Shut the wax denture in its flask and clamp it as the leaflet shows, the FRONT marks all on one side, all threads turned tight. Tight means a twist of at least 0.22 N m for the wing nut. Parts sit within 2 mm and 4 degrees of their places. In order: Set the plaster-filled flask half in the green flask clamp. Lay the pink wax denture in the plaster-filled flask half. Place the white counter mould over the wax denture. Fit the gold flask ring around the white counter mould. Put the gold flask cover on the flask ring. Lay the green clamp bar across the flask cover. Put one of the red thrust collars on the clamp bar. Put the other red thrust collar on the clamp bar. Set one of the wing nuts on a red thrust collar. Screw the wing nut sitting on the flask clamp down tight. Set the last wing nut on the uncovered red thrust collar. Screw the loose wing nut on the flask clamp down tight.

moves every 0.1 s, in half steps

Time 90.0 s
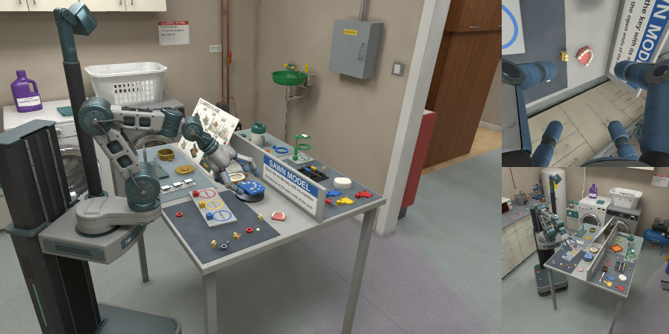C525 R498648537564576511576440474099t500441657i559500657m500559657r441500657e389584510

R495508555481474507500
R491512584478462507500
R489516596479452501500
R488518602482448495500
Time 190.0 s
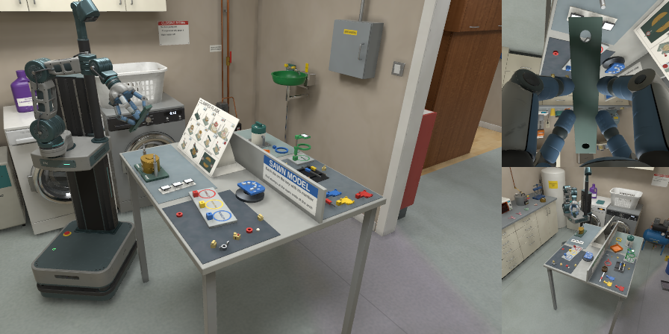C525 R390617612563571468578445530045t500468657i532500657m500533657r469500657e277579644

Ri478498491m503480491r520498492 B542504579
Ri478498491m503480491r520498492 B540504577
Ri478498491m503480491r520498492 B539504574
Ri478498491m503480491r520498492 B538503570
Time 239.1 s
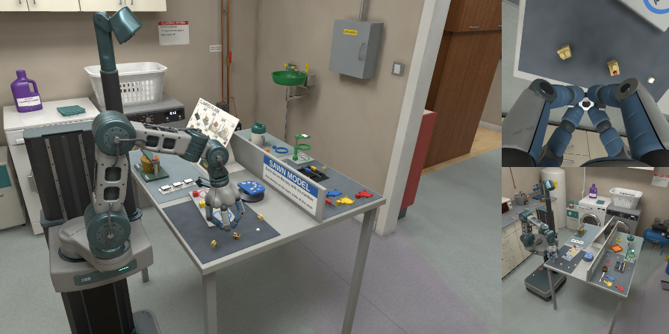C525 R487670497514599502598486513014t500485657i517500657m500518657r484500657e417580465

R526400530510496435500
R534410533509494437500
R532432531506496446500
R523456524504496458500
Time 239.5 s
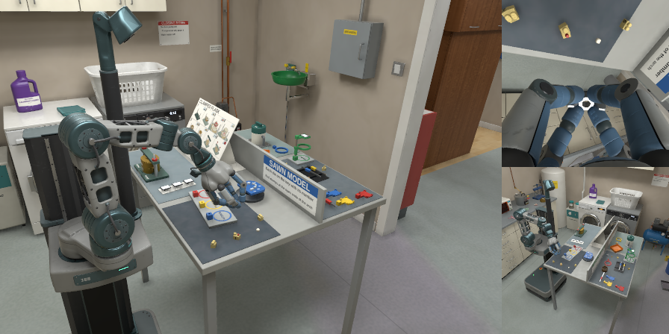C525 R495650504558581510580442514014t500485657i517500657m500518657r484500657e403579457

R512478514504498474500
hold
hold
hold
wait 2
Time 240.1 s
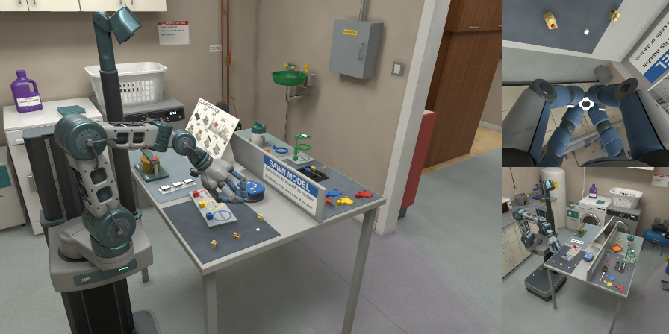C525 R496648505564576511575435514014t500485657i517500657m500518657r484500657e401579455

B496500500
B489500501
B480500503
B472500505
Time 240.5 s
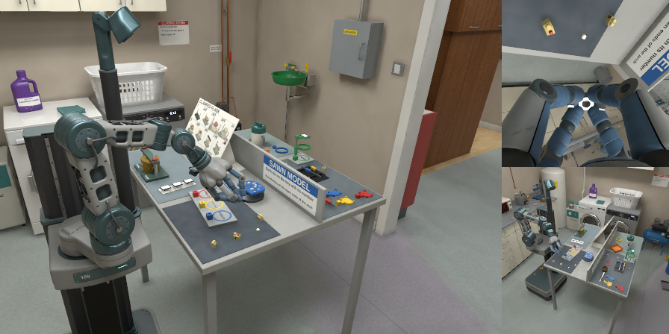C525 R494648509563576511575436514014t500485657i517500657m500518657r484500657e399579459

B464500507
B458500508
B451499509
B446499510
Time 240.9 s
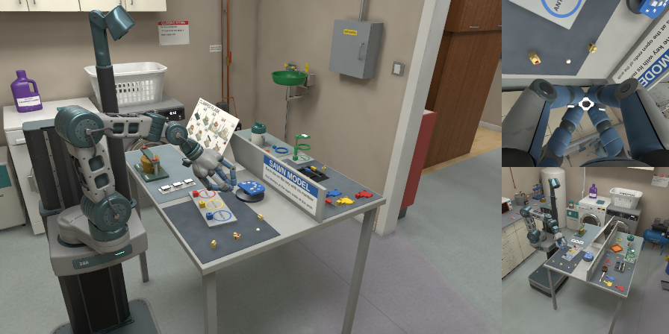C525 R486648525563576512575436515014t500485657i517500657m500518657r484500657e391579476

B441499509
B437500508
B433499509
B431499511
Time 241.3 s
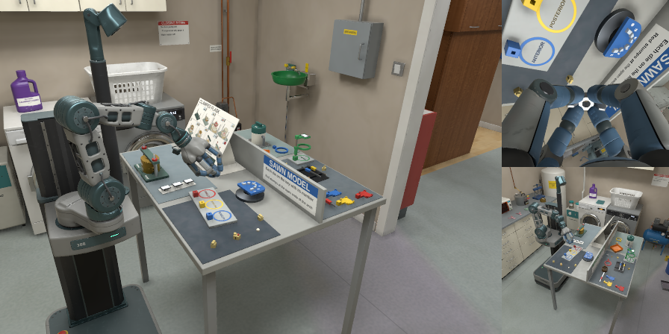C525 R473648551563576514575436517014t500485657i517500657m500518657r484500657e379579501

B430499511
Ri489501494m500487494r510501495 B430499509
B431499510
B433499510
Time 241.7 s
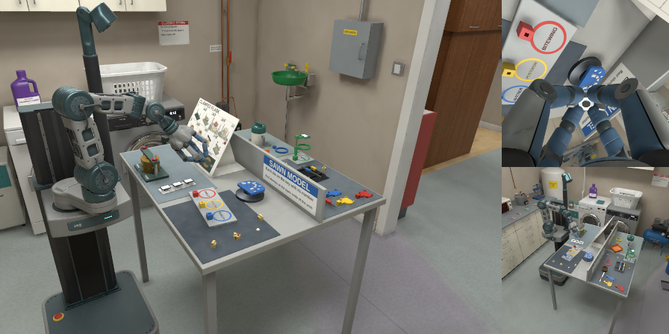C525 R456648582562576516574436520014t500485657i516500657m500517657r484500657e364579528

B435500509
B439500508
B443500509
B448499510
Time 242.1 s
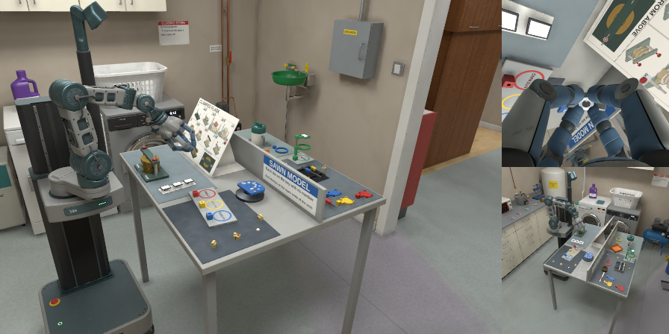C525 R439648609562576518573436522014t500485657i517500657m500517657r484500657e349579552

B455500508
B462500505
B469500504
B476500505
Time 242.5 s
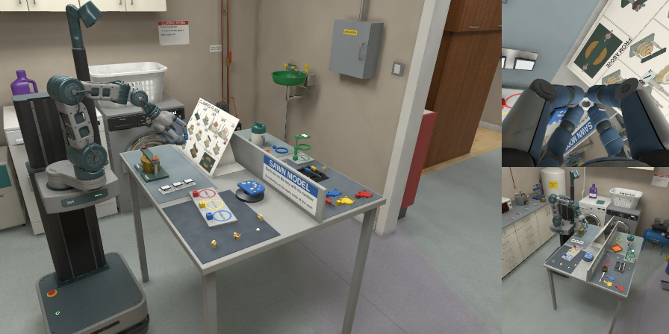C525 R427648629562576519573436524014t500485657i517500657m500517657r484500657e340579567

B484500503
B492500501
hold
hold
